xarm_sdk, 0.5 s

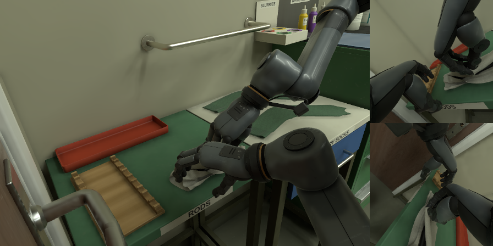R 437 77 59, 28 -5 -96, 16 99 0, 0, tips 18 49 119, 25 59 125, 6 56 124, -13 52 121. L 415 188 64, 45 16 -88, -84 -28 -47, 62, tips 16 -7 123, 27 -86 125, 6 -85 125, -16 -85 121. Camera 125 480 425, 66 -58 -48, -69 -72 -7
right.set_servo_cartesian([436.7, 77.3, 59.3, -179.8, 16.5, 170.6])
right.set_gripper_position(0)
right.move_thumb(17.8, 48.6, 119.2)
right.move_index(24.5, 58.7, 124.6)
right.move_middle(5.6, 56.0, 123.9)
right.move_ring(-13.0, 51.6, 120.9)
left.set_servo_cartesian([414.7, 187.6, 63.6, -151.8, 0.3, -71.3])
left.set_gripper_position(546)
left.move_thumb(16.3, -7.4, 123.2)
left.move_index(27.1, -85.7, 125.2)
left.move_middle(5.6, -85.4, 124.6)
left.move_ring(-16.0, -84.7, 120.7)

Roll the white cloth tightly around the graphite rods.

right.set_servo_cartesian([436.2, 77.0, 52.8, -179.7, 17.5, 170.7])
right.move_thumb(21.2, 69.6, 107.5)
right.move_index(22.5, 38.8, 115.5)
right.move_middle(5.6, 47.2, 119.4)
right.move_ring(-13.1, 52.0, 121.0)
left.set_servo_cartesian([414.8, 187.4, 63.6, -151.8, 0.4, -71.3])
left.set_gripper_position(538)
left.move_thumb(16.8, -8.3, 123.2)
left.move_index(27.5, -85.7, 125.2)
left.move_middle(5.6, -85.5, 124.6)
left.move_ring(-16.5, -84.8, 120.6)
